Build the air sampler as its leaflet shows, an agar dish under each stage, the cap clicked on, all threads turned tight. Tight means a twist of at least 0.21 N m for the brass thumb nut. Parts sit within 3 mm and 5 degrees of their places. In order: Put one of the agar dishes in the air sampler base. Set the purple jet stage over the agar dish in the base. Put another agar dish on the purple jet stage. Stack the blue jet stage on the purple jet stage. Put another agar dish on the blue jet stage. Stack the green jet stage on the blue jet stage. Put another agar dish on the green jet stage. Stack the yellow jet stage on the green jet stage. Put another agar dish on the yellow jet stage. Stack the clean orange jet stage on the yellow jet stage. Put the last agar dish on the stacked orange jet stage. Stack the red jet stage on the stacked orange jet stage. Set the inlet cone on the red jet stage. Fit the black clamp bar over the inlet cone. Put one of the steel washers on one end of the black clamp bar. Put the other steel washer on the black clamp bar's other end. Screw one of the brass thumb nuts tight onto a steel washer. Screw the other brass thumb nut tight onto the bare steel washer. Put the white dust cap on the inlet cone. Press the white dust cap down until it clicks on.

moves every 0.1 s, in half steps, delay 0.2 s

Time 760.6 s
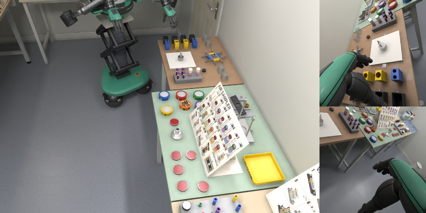C546 R431734662500600501558501418096t515488623i521606624m504606625r487607622l472604602e342725679 L521749709500600500441500581096t515512623i521394624m504394625r487393622l472396602e529744800

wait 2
Li501500500r500511501l500502501
Li502500500m501500500r500542494l502524507
Li502500500m502500500r502563467l506554496
Lr503549448l507560468
Ll505537455
Ll501510466
Ll500500486
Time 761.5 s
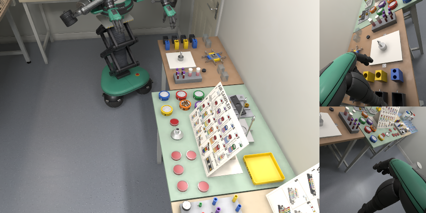C546 R431734662500600501558501418096t515488623i521606624m504606625r487607622l472604602e342725679 L521749709500600500441500581096t515512623i523395624m505394625r489451601l476439605e529744800

Lr500500498l500498495
R500494500 L500494500r500500496l500499497
R498482502e500488502 L498482502e493494497
R498468502e499474506 L498468502e488484498
R498456502498500498500e499460508 L498456502498500498500e486468500
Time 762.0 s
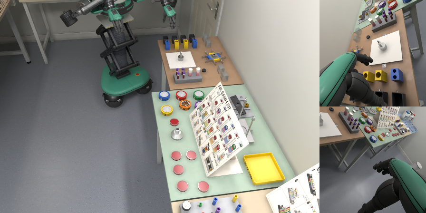C546 R431734662500600501558501418096t515488623i521606624m504606625r487607622l472604602e342725679 L521749709500600500441500581096t515512623i523394624m506394625r490460569l478461561e529744799

R499450504e501458508 L498450502e488464498
R500450502e505458505 L498448502e487464494
R500452500e503458506 L502452500e487464494
R500460498e499458508 L502462498e490464499
R500462500e499460506 L500464500e490464501
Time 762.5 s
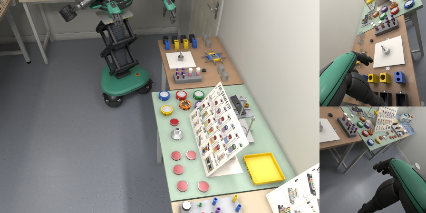C546 R431722663500600500558500418096t515488623i521606624m504606625r487607622l472604602e342715681 L521737710501600499442501581096t515512623i523394624m506394625r490460567l478461560e526736798

R500462500e501460506 L498462500e490464499
R500462500e499460506 L500462500e490464499
R500464500e499460506 L500464500e490464501
R500462500e501458506 L500460500e490462499
R500458500e501456506 L500458500e490462499
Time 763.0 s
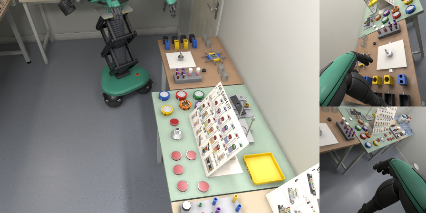C546 R431711663500600500558500418096t515488623i521606624m504606625r487607622l472604602e342704683 L521726709501600499442501581096t515512623i523394624m506394625r490460567l478461560e523727798

R500458500e501456506 L500460500e490462497
R502462500e501456504 L500462500e490464497
R502466500502500502500e501458504 L500464500e490466497
R500474500e497462505 L502472500e490470499
R500484498e495476505 L502484498502500502500e490484499
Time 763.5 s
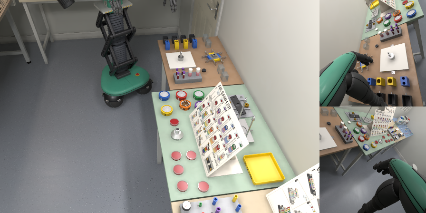C546 R431701662500600500558500418096t515488623i521606624m504606625r487607622l472604602e342693684 L521716709501600499442501581096t515512623i523394624m506394625r490460567l478461560e520717798

L500498500e493498497
L500502500500500500500
hold
hold
hold
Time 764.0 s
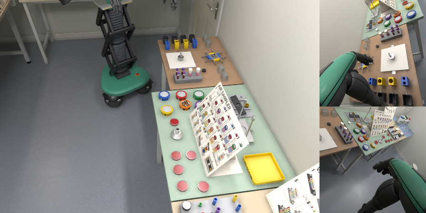C546 R431697662499600501558501418096t515488623i521606624m504606625r487607622l472604602e342688685 L521712709500600500442500581096t515512623i523394624m506394625r490460567l478461560e518713798

R500498502 B501499500
B503496499
B507492498
B512488497
B516483496
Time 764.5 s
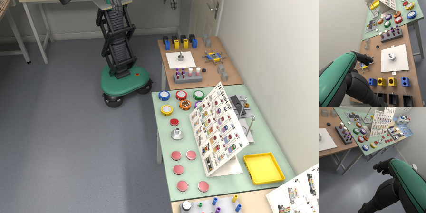C546 R431696662499600501557501418096t515488623i521606624m504606625r487607622l472604602e342688684 L521712709500600500442500581096t515512623i523394624m506394625r490460567l478461560e518713797

B520479495
B523475494
B526471494
B529468493
B532465492
